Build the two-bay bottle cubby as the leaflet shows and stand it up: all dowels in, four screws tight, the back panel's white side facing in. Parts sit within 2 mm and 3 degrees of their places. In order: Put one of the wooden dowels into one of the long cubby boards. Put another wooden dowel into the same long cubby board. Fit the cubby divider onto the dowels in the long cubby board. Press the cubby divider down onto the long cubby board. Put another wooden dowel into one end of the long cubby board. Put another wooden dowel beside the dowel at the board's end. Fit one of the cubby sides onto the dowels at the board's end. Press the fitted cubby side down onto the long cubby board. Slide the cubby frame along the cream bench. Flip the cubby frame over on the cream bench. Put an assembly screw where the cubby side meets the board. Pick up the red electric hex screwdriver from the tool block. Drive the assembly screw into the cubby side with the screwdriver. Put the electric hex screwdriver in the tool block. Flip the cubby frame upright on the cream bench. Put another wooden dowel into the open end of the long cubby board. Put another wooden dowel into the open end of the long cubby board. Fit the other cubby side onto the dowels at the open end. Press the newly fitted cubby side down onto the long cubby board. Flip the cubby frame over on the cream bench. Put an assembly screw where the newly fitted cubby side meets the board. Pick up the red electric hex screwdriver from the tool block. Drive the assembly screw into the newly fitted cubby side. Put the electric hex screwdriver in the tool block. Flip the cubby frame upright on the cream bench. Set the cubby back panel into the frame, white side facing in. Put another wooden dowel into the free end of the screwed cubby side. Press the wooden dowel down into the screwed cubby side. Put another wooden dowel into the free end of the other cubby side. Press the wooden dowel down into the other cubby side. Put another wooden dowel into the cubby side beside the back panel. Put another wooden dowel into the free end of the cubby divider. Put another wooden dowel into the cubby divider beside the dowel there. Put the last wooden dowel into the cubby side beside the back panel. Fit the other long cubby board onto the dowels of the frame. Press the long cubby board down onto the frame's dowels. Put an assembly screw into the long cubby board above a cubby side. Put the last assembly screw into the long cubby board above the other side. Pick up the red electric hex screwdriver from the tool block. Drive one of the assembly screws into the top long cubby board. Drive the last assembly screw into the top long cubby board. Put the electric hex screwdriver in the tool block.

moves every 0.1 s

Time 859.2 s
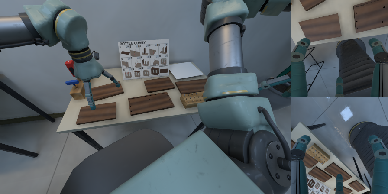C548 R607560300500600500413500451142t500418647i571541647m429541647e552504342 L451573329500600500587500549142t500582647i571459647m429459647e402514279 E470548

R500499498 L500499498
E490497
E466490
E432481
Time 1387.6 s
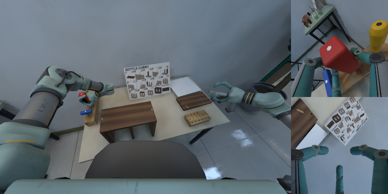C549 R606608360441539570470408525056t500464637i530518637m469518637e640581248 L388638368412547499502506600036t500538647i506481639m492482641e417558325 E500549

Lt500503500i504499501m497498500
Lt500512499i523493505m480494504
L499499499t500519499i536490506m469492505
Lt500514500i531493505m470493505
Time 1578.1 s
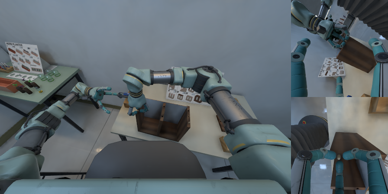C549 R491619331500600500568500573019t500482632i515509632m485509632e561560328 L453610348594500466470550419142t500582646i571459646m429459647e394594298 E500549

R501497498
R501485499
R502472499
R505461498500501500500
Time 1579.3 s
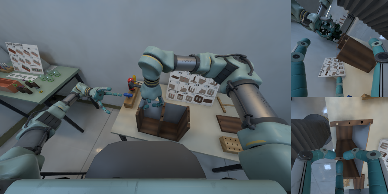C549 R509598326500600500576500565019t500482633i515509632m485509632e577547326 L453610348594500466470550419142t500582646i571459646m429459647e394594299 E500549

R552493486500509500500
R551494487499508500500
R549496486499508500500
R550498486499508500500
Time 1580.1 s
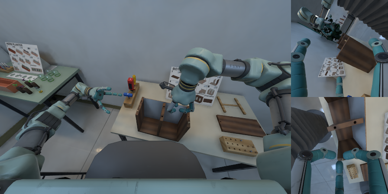C549 R541597318500600500587500550019t500482633i515509632m485509632e608547311 L453610348594500466470550419142t500582646i571459646m429459647e394595298 E500549

R552503486500509500500
R553505486500509500500
R555506485500509500500
R554507485500509500500
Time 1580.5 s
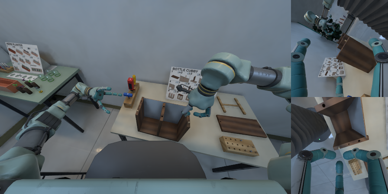C549 R557598314500600500591500541019t500482633i515509632m485509632e623548298 L453610348594500466470550419142t500582646i571459646m429459647e393595299 E500549

R552507486500509500500
R553508486500509499500
R555510485500510499500
R553510486500509499500
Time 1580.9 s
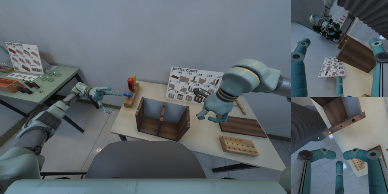C549 R574601310500600500595500532019t500482633i515509632m485509632e635549280 L453610348594500466470550419142t500582646i571459646m429459647e393595299 E500549

R551510486500509500500
R552512486500509500500
R555514485500509500500
R553514486500509499500
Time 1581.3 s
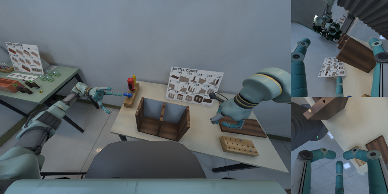C549 R590606305499600500598501522019t500482633i515509632m485509632e643551261 L453610348594500466470550419142t500582646i571459646m429459647e393595299 E500549

R550514487500508499500
R550515487500508499500
R552518486500509500500
R551519486500509500500
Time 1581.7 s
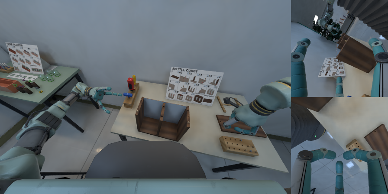C549 R606611302500600500599500513019t500482633i515509632m485509632e645550245 L453610348594500466470550419142t500582646i571459646m429459647e393595299 E500549

R548518486500509500500
R547519487500508499500
R548521487500508499500
R548524487500508499500
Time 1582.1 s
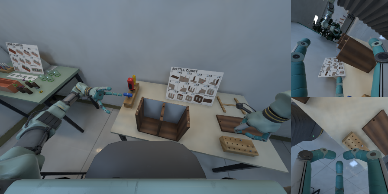C549 R621618298500600500600500504019t500482633i515509632m485509632e646549233 L453610348594500466470550419142t500582646i571459646m429459647e393595299 E500549

R547525487500508499500
R544526487501508499500
R541526488501507500500
R540529488501507500500
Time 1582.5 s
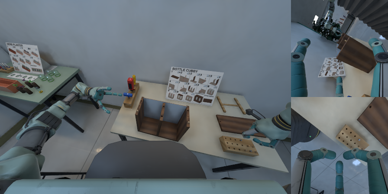C549 R635626294500600500600500496019t500482633i515509632m485509632e645548227 L453610348594500466470550419142t500582646i571459646m429459647e393595299 E500549

R540533489500507500500
R538534490500507499500
R534534491500506499500
R530535491500505499500
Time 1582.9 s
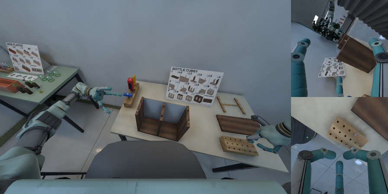C549 R647638291500600500599500488019t500482633i515509632m485509632e645548227 L453610348594500466470550419142t500582646i571459646m429459647e393595299 E500549

R527538492500505499500
R524545492
R520549494501504500500
R516549494501503500500
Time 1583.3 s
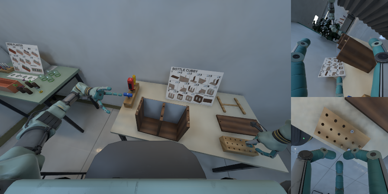C549 R655652289499600499599500484019t500482633i515509632m485509632e645551232 L453610348594500466470550419142t500582646i571459646m429459647e393595299 E500549

R511542496
R507528497
R503514498500501499500
hold
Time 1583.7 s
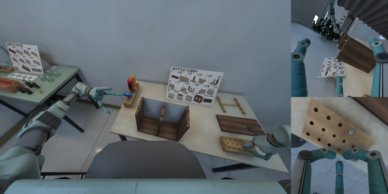C549 R657661289500600500598500482019t500482633i515509632m485509632e645554238 L452610348594500466470550419142t500582646i571459646m429459647e393595299 E500549

hold
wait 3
R498498499
R497498499
hold
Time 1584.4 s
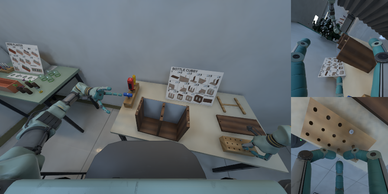C549 R657662289500600500598500482019t500482633i515509632m485509632e645554238 L452610348594500466470550419142t500582646i571459646m429459647e393595299 E500549

hold
R498498499
hold
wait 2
R499504500501500500500
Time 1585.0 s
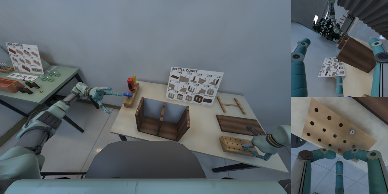C549 R657661289500600500598500482019t500482633i515509632m485509632e645554238 L453610348594500466470550419142t500582646i571459646m429459647e393595299 E500549

R499510500
R499516500
R499516500
R499511500
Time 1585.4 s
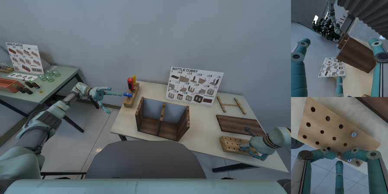C549 R657666289500600500598500482019t500482633i515509632m485509632e645556241 L453610348594500466470550419142t500582646i571459646m429459647e393595299 E500549

hold
hold
R499499499
Rt500505500i497498500m503498500
Ri496497500m504498500
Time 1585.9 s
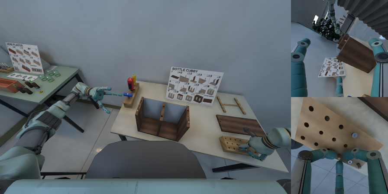C549 R657667289500600500598500482018t500483633i515509632m485508632e645556242 L453610348594500466470550419142t500582646i571459646m429459647e393595299 E500549

Rt500505500m504498500
Rt500505500i496497500m504498500
Rt500504500i496498500m504498500
Rt500505500i496498500m504498500
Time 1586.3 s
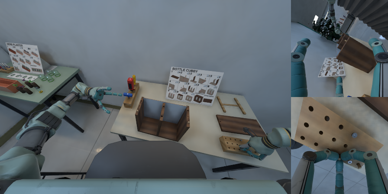C549 R657667289500600500598500482006t500490633i510506632m490506632e645556242 L452610348594500466470550419142t500582646i571459646m429459647e393595299 E500549

Rt500505500i496498500m504497500
Rt500500499i499500499m501499499
Rt500508493i489493490m512493490
Rt500516485i479488478m521488478
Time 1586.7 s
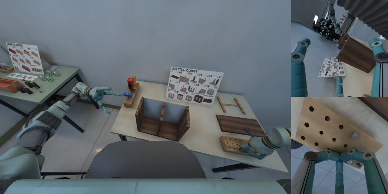C549 R657667289500600500598500482002t500492632i508505632m491505633e645556242 L453610348594500466470550419142t500582646i571459646m429459647e393595299 E500549

R499497499t500521480i474485469m527485468
R499489499
R499478499m527485469
R499464499
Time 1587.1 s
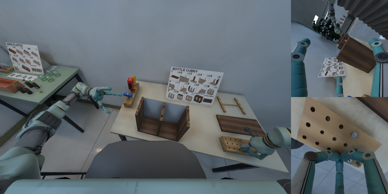C549 R656665289500600500598500482002t500492632i508505632m492505632e645555240 L453610348594500466470550419142t500582646i571459646m429459647e393595299 E500549

R497454500500501500500
R494450501500502500500e500489473 Le502499502
R491450502500503500500
R487453503500505500500
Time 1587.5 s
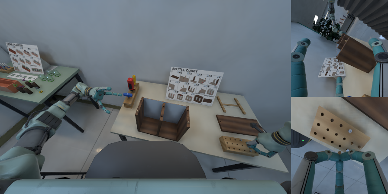C549 R655651290500600501598500481002t500492632i508505632m492505632e645551232 L452610348594500466470550419142t500582646i571459646m429459647e393595299 E500549

R483454505500507500500
R478455507500509500500
R472454509500511500500
R468457510500512500500
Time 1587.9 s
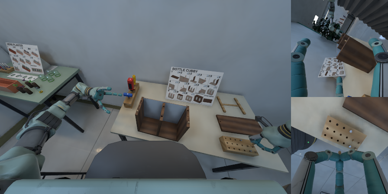C549 R649637292500600501596500472002t500492632i508505632m492505632e645549227 L453610348594500466470550419142t500582646i571459646m429459647e393595299 E500549

R465460511500513501500
R464464512500513501500
R463467513500514500500
R459468514500515500500
